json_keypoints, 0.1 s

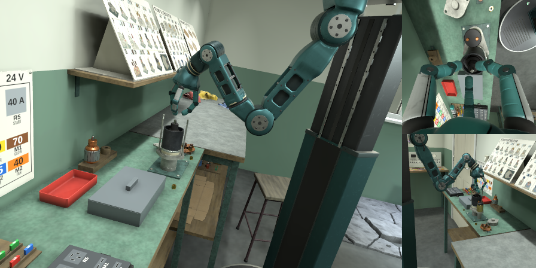R 420 -258 231, 11 -11 -99, -35 92 -14, 30, tips 0 -24 151, 20 11 151, -20 12 151. Base. Camera 746 628 462, -42 -85 -31, -91 38 18
{"arm": {"points": [406.9, -244.8, 349.8, 428.6, -281.2, 234.8, 410.9, -234.7, 227.7], "thumb": [0.0, -24.2, 151.3], "index": [19.9, 11.5, 150.6], "middle": [-20.0, 11.5, 150.7]}, "base": [0.0, 0.0, 0.000]}

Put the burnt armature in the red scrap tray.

{"arm": {"points": [420.0, -225.9, 345.8, 441.0, -267.7, 231.6, 415.2, -216.8, 222.8], "thumb": [0.0, -27.0, 152.8], "index": [23.6, 13.5, 152.1], "middle": [-23.6, 13.5, 152.3]}}
